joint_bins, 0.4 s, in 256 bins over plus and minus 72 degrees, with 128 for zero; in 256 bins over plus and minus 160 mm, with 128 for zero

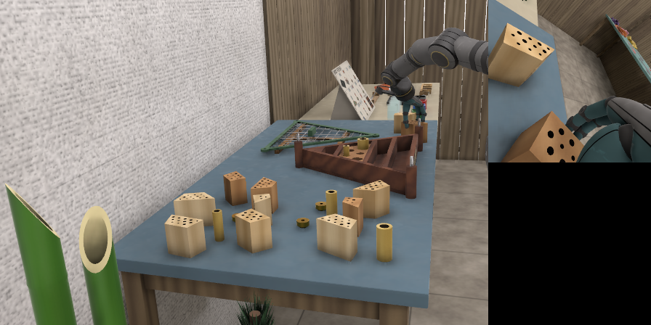R joints 28 70 -37 53 -2 60 89, 379 -475 64, 0 0 -100, -65 -76 0, 43, tips 13 10 104, 20 66 105, 6 66 105. Torso joints 583. Base. Camera 291 1367 491, 35 -89 -28, -93 -35 -8

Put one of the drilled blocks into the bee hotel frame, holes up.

125 118 126 134 126 130 124 86 129 134 126 128 123 127 128 124 127 128 128 128 128
